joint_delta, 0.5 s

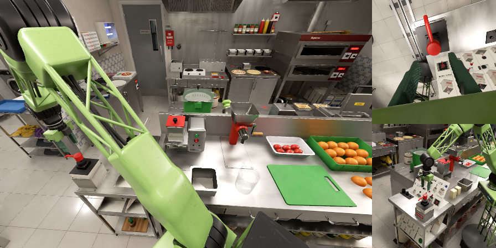R joints -13 34 102 0 44 -27, 817 171 320, 0 0 -100, 64 -77 0, 56. Torso joints 816. Camera 0 131 871, 55 -58 -60, -73 -69 0

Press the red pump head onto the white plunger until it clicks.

done
